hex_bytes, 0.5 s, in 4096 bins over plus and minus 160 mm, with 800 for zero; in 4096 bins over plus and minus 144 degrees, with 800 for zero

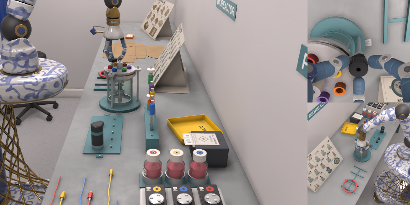R -165 470 1527, 0 100 0, 54 0 84, 31, tips 0 -24 146, 20 12 147, -20 12 146. Base. Camera 668, 1 41 91, 100 -3 0

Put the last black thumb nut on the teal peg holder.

8017FF7FB8057FDB56C82800800800800800800800800800800800800
